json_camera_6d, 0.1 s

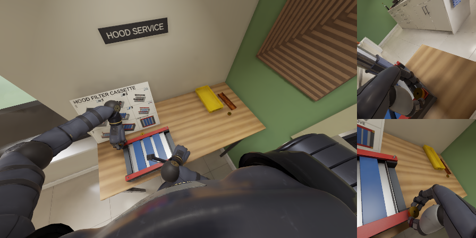R -2 204 649, -1 53 85, 39 -78 49, 20, tips 17 29 124, 24 65 125, 7 64 125, -10 43 55, -22 42 51. L -333 137 691, 0 53 85, -4 -85 53, 20, tips 15 -30 124, 24 -65 125, 6 -65 125, -10 -43 56, -22 -41 51. Base. Head -18 58. Camera 746, 0 -53 -85
{"right": {"position": [-0.002, 0.204, 0.649], "rotation": [-0.921, -0.335, 0.200, 0.390, -0.782, 0.486], "gripper": 0.020, "thumb": [0.017, 0.029, 0.124], "index": [0.024, 0.065, 0.125], "middle": [0.007, 0.064, 0.125], "ring": [-0.010, 0.043, 0.055], "little": [-0.022, 0.042, 0.051]}, "left": {"position": [-0.333, 0.137, 0.691], "rotation": [-0.999, 0.038, -0.023, -0.044, -0.847, 0.530], "gripper": 0.020, "thumb": [0.015, -0.030, 0.124], "index": [0.024, -0.065, 0.125], "middle": [0.006, -0.065, 0.125], "ring": [-0.010, -0.043, 0.056], "little": [-0.022, -0.041, 0.051]}, "base": [0.000, 0.000, 0.000], "head": [-0.315, 1.013]}

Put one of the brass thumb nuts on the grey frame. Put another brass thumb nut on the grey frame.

{"right": {"position": [-0.002, 0.204, 0.649], "rotation": [-0.925, -0.326, 0.197, 0.381, -0.785, 0.489], "gripper": 0.006, "thumb": [0.017, 0.039, 0.122], "index": [0.023, 0.058, 0.123], "middle": [0.007, 0.059, 0.123], "ring": [-0.010, 0.043, 0.055], "little": [-0.021, 0.041, 0.051]}, "left": {"position": [-0.333, 0.136, 0.692], "rotation": [-0.999, 0.039, -0.028, -0.048, -0.847, 0.529], "gripper": 0.006, "thumb": [0.014, -0.037, 0.123], "index": [0.023, -0.060, 0.124], "middle": [0.006, -0.059, 0.123], "ring": [-0.010, -0.043, 0.056], "little": [-0.021, -0.041, 0.052]}, "base": [0.000, 0.000, 0.000], "head": [-0.318, 1.011]}
